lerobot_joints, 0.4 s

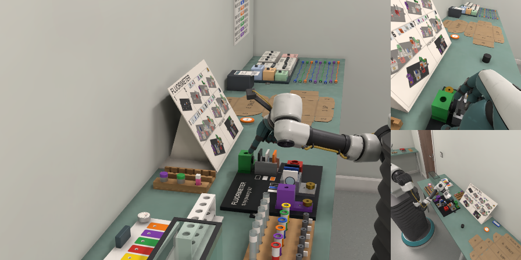R joints -1 17 111 -32 -100 116, 374 -449 101, 44 -25 -86, -39 -92 6, 30, tips 15 16 124, 15 78 126, 6 43 73, -10 40 63, -22 40 57. Torso joints 428. Base. Camera 633 985 670, -6 -94 -34, -100 7 -3
{"j1.pos": -1.5, "j2.pos": 17.3, "j3.pos": 110.9, "j4.pos": -32.5, "j5.pos": -99.9, "j6.pos": 115.8, "grip.pos": 31, "thumb_x.pos": 15.3, "thumb_y.pos": 15.6, "thumb_z.pos": 124.3, "index_x.pos": 15.2, "index_y.pos": 77.8, "index_z.pos": 125.6, "middle_x.pos": 6.5, "middle_y.pos": 43.5, "middle_z.pos": 72.7, "ring_x.pos": -10.0, "ring_y.pos": 40.2, "ring_z.pos": 62.9, "little_x.pos": -22.0, "little_y.pos": 39.7, "little_z.pos": 56.6, "t1.pos": 428.3, "forward.pos": 0.0, "left.pos": 0.0, "turn_left.pos": 0.0}

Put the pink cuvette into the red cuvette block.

{"j1.pos": 27.5, "j2.pos": 9.4, "j3.pos": 80.8, "j4.pos": -33.4, "j5.pos": -107.3, "j6.pos": 100.1, "grip.pos": 31, "thumb_x.pos": 15.5, "thumb_y.pos": 15.7, "thumb_z.pos": 124.3, "index_x.pos": 15.1, "index_y.pos": 77.8, "index_z.pos": 125.6, "middle_x.pos": 6.5, "middle_y.pos": 43.2, "middle_z.pos": 74.1, "ring_x.pos": -10.0, "ring_y.pos": 40.4, "ring_z.pos": 65.6, "little_x.pos": -21.8, "little_y.pos": 39.9, "little_z.pos": 58.1, "t1.pos": 428.3, "forward.pos": 0.1, "left.pos": 0.0, "turn_left.pos": 0.0}
